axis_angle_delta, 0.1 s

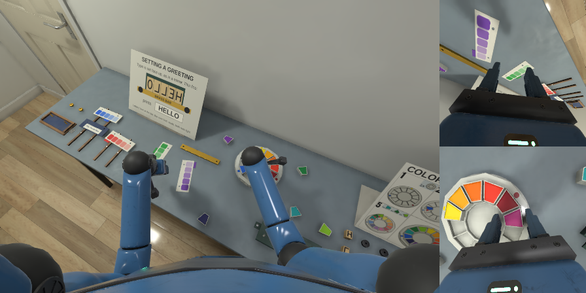R 475 -190 33, 11 -37 -92, -96 -28 0, 53. L 467 236 109, 36 2 -93, -11 99 -2, 53. Base. Head 0 57. Camera 100 0 848, 54 0 -84, 0 -100 0

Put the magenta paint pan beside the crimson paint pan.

right position: 0.0 0.0 0.3; gripper: 5.3
left position: 0.0 0.0 0.0
head: 0.1 0.0
